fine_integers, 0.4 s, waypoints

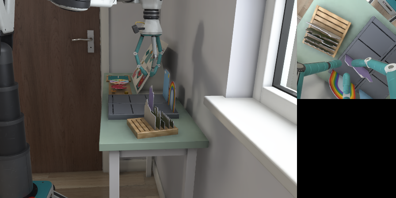R 600 -66 993, 1 0 -100, -22 97 0, 23, tips 0 -18 199, 16 9 199, -16 9 199. Camera 528 -1184 1234, 6 95 -30, 100 -5 3
60006,-6619,99266,-3531,31086,15,2350,0,-1794,19914,1564,922,19925,-1588,921,19939

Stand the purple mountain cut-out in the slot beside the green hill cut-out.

60630,-1407,97849,-15030,27587,43,2313,0,-1799,19902,1503,925,19935,-1476,923,19920
